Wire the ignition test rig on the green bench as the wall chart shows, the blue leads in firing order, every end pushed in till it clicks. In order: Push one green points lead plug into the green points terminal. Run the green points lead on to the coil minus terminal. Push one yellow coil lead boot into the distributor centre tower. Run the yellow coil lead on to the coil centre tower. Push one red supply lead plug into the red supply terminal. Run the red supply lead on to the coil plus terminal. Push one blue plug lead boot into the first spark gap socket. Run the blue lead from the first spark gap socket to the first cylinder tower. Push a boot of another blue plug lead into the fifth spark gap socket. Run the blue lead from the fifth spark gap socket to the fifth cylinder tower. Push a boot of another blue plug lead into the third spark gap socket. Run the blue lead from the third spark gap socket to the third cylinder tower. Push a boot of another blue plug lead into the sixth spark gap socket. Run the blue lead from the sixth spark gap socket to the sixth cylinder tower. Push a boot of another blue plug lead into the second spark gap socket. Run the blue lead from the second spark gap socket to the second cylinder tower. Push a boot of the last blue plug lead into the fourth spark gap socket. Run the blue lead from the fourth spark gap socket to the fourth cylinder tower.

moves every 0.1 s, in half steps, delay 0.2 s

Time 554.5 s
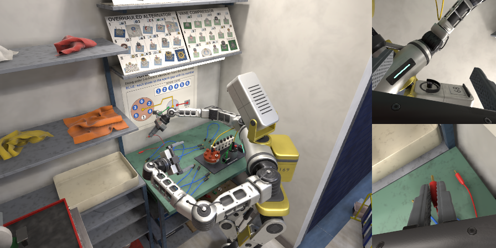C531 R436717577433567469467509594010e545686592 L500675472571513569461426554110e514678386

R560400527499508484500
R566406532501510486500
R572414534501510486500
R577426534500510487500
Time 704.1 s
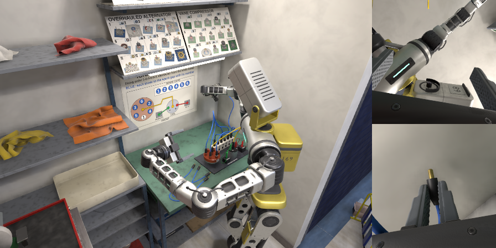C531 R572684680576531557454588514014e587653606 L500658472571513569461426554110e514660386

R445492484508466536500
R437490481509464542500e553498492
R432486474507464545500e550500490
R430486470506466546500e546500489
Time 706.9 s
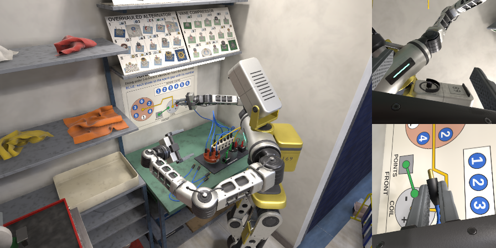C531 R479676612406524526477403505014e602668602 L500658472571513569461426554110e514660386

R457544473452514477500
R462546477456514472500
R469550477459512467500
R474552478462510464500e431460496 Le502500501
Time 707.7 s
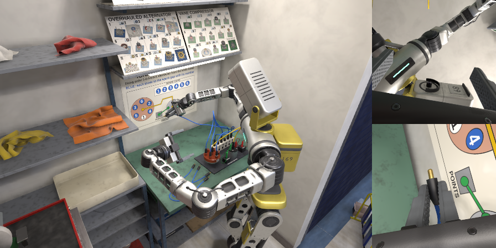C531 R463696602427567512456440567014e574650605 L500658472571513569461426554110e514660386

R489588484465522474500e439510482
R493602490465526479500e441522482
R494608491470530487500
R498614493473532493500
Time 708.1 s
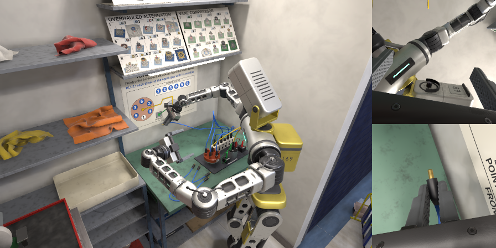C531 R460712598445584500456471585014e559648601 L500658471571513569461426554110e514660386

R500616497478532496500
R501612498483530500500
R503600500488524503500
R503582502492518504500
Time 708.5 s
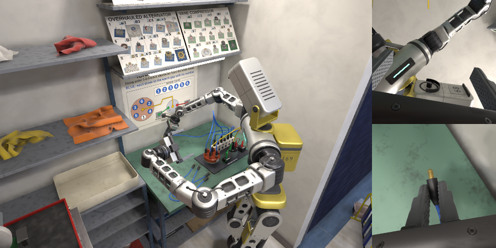C531 R459737596451587494476493597014e550656597 L500658472571513569461426554110e514660386

R502548501
hold
hold
hold
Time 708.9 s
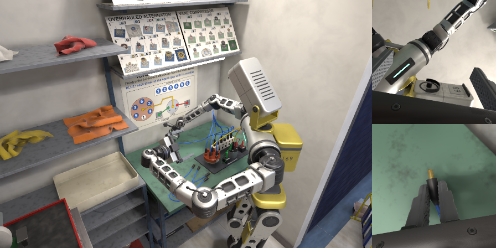C531 R459754597449586495489500599014e546665594 L500658472571513569461426554110e514660386

R500518500500502500500
R500534500
R500528500499502502500
hold
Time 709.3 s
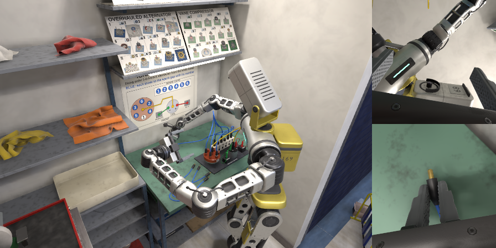C531 R459754597449586495489499599014e545666594 L500658471571513569461426554110e514660386

hold
hold
R499500502500500500520
hold
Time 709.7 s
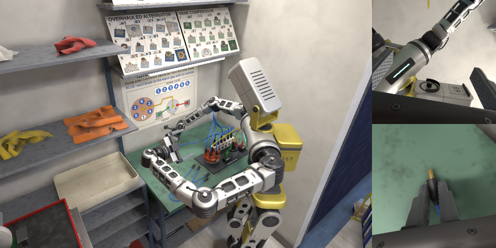C531 R459759596448585495491500600014e545668593 L500658471571513569461426554110e514660386

hold
hold
hold
hold
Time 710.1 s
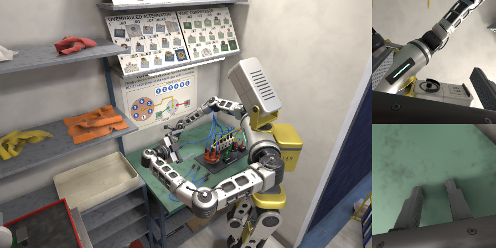C531 R459759597448585495491500600034e545668593 L500658471571513569461426554110e514660386

hold
hold
hold
hold
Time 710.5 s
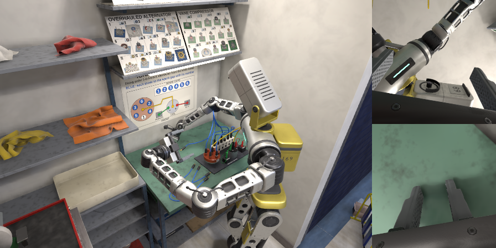C531 R459759597448585495491500600034e545668593 L500658472571513569461426554110e514660386

R503476500
R506452499
R512438501500496500500
R518440503499488502500
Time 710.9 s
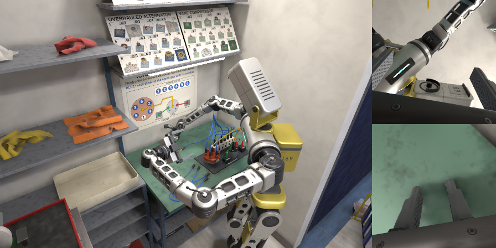C531 R459756597448585495491500600034e545667593 L500658472571513569461426554110e514660386

R525454503498478506500
R531470505497470508500
R538480509497468508500
R540484510496466509500
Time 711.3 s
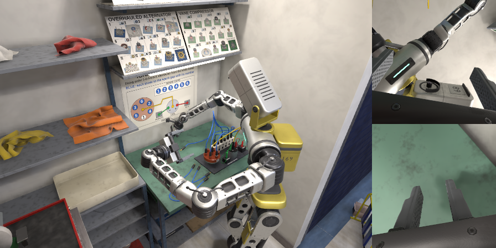C531 R464745597447584489479500598034e553661599 L500658471571513569461426554110e514660386

R544486510496466509500
R549486514496464509500
R555486513493462510500
R560488517493460510500
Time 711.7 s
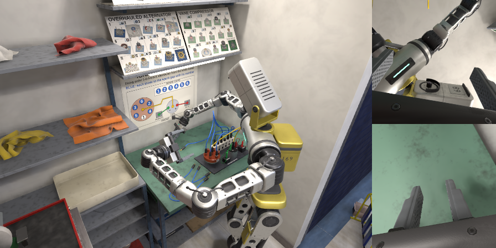C531 R473741599446580473456500590034e564662602 L500658472571513569461426554110e514660386

R567488517492458511500
R570490517490458513500
R566496514489460512500
R557504510490464510500
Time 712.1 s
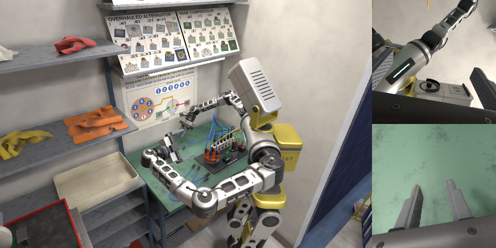C531 R487738603451574453431501573034e571662604 L500658471571513569461426554110e514660386

R535518496492472507500
R518528486495482504500
R507520488
R502508497500498500500
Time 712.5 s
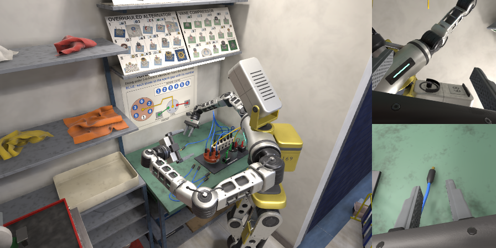C531 R497740604459567438416500555034e571665604 L500658472571513569461426554110e514660386

hold
hold
R492510487510512490494
R485520474521524481500
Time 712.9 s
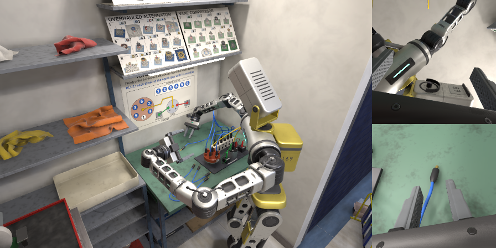C531 R497742603460566437415500553034e569667603 L500658471571513569461426554110e514660386

R481522469525528479500
R481522469525528479500
R483522470525530479500
R483522470523528479500e486488499
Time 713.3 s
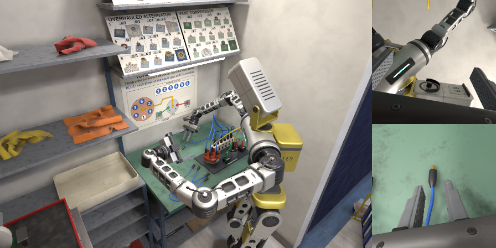C531 R494746597461580454425501566028e573663604 L500658471571513569461426554110e514660386

R484530478514518488500
R487538488
R495540494501502498500
R495528494
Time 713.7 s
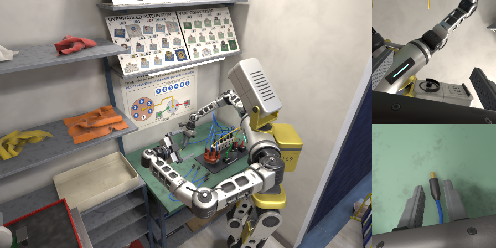C531 R491751592464589471436500577028e570661604 L500658471571513569461426554110e514660386

R495516496
R498510499
hold
hold
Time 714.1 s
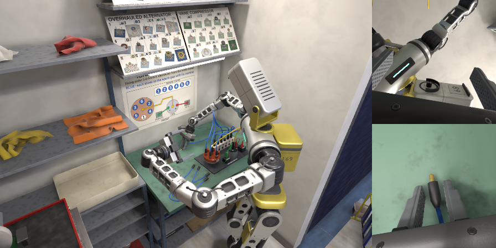C531 R490757591464589471437500578028e566664603 L500658471571513569461426554110e514660386

hold
R500500500500500500472
hold
hold
hold
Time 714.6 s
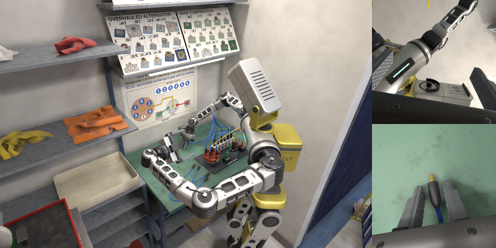C531 R489758591464589471437500578019e566664603 L500658471571513569461426554110e514660386

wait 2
R495474496
R492450494501500498500
R496442489502504491500
R502450484501508481500
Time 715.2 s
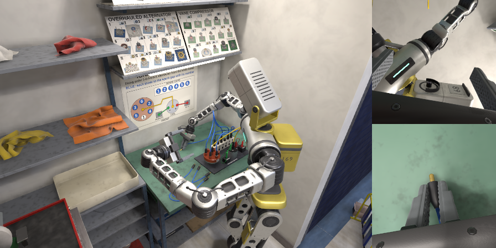C531 R489756591464589471437500578014e566664603 L500658472571513569461426554110e514660386

R508466479503514465500
R517482473507518453500
R524490468511522448500
R528488466514524448500
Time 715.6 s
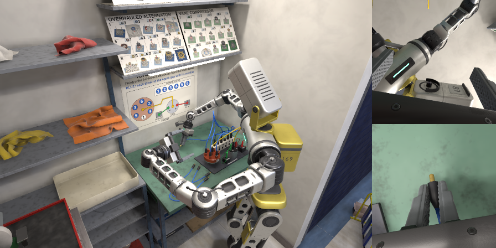C531 R489746588472592474440505580014e566660603 L500658472571513569461426554110e514660386

R531484461515524446500
R534480458516524447500e434490471
R538476456519524447500
R540468455521524448500
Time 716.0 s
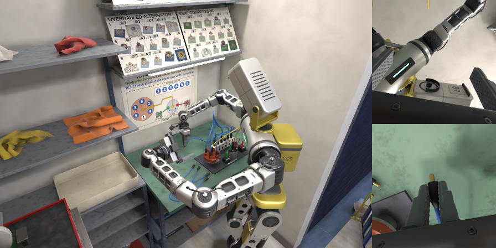C531 R495743580510598485462518591014e555659599 L500658472571513569461426554110e514660386

R544462453522524449500
R547454450526522452500
R552452454525518456500
R559456461523514462500
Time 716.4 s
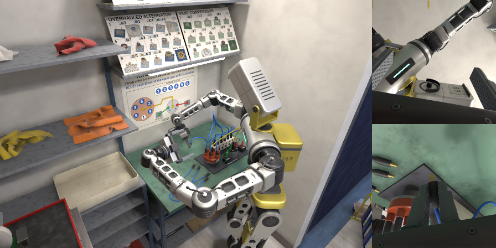C531 R504736570544590494485513598014e542657593 L500658472571513569461426554110e514660386

R563474475516510475500
R566490489508506486500
R566502499e535494526
R562508501e540496527
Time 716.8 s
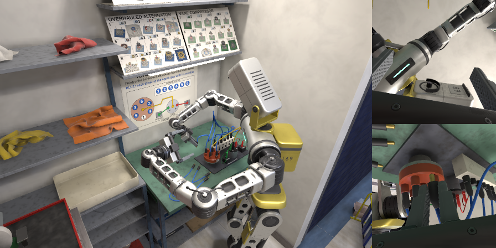C531 R516727562566575502498499600014e538656590 L500658471571513569461426554110e514660386

R554508500e533496522
R544508500e531502518
R524504501e517502510
hold
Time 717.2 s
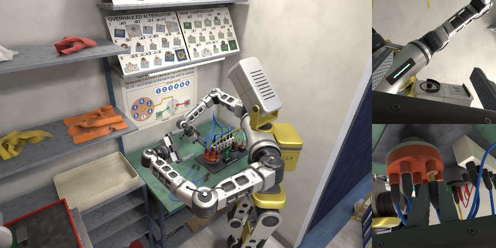C531 R528728562568574502499498600014e546655595 L500658472571513569461426554110e514660386

hold
R500500500
hold
hold
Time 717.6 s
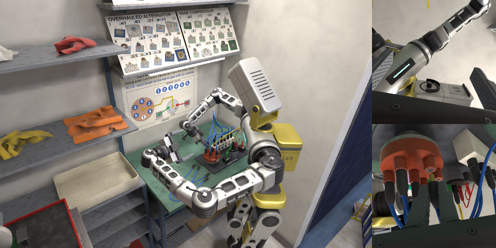C531 R532729562568574502499498600014e548655596 L500658471571513569461426554110e514660386

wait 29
R503504500
R503508500
R503510500
R500510500
R500512500
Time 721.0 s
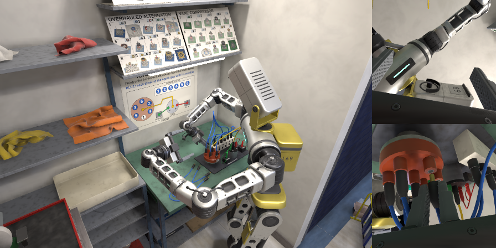C531 R533730562568573502499498600014e548656596 L500658471571513569461426554110e514660386

R500510500
hold
hold
hold
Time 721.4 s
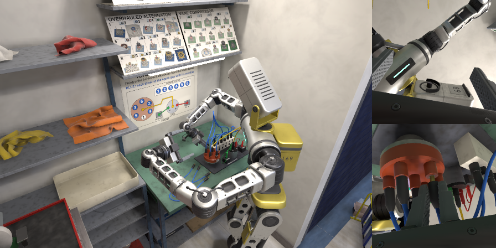C531 R533732562568573502499498600014e548656596 L500658471571513569461426554110e514660386

R500506500
R500508500
R500512500
R500514500500500503500
R500516500
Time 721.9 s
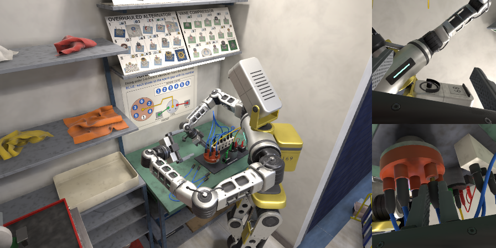C531 R533733562568573502499498600014e547657596 L500658471571513569461426554110e514660386

R500518500499500504500
R502522501
R502520501
hold
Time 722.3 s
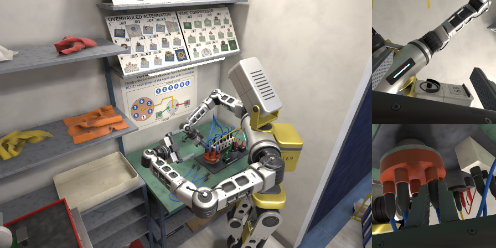C531 R533734562568574502499498600014e547657596 L500658471571513569461426554110e514660386

hold
R502510501
R502506501501500506510
R502504501
hold
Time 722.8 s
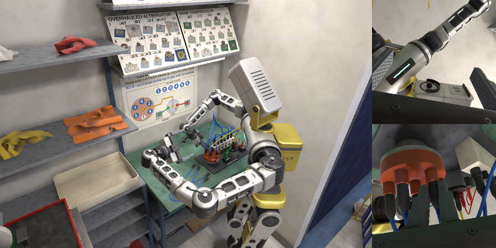C531 R533734562568573502499498600014e547658595 L500658471571513569461426554110e514660386

hold
hold
hold
R477488498
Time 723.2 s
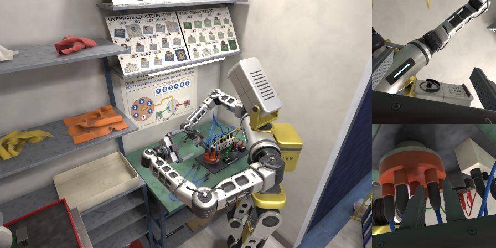C531 R533735562567575503499498600024e548657596 L500658471571513569461426554110e514660386

R454476498
R440470498
R435470497499502502500
R432478487494508508500
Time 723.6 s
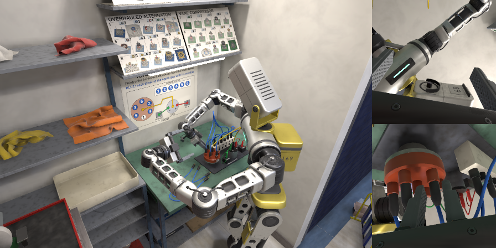C531 R528732562566575503499498600024e545657594 L500658472571513569461426554110e514660386

R430490473487514518500
R431504459481524529500
R428510449477530535508e506498505
R423508446474534535500
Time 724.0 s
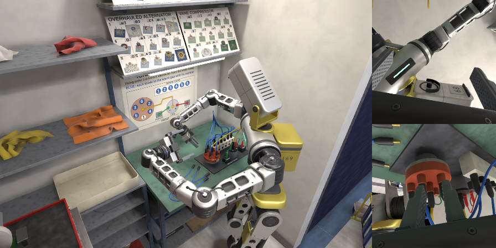C531 R516728560563577498503501600024e539656591 L500658471571513569461426554110e514660386

R419500445473536537500
R418494447473536537500
R417486451474538535500
R413478456474538535500
